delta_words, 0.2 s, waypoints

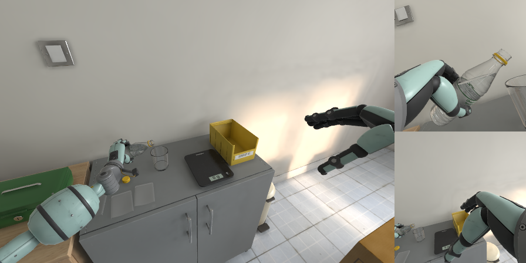R 232 178 267, -63 66 41, 23 -35 91, 96, tips 15 -12 123, 21 106 124, 4 106 125, -13 107 122. L -309 458 601, 2 63 78, 32 73 -60, 53, tips 16 -13 124, 20 -81 125, 4 -82 126, -12 -80 122. Camera 553, 0 50 86, 100 0 0

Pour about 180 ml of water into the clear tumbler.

R near 1 tipaway 0 L up 2 near 1 tipaway 0 close 15t500478496i500511499m500506499r500503500
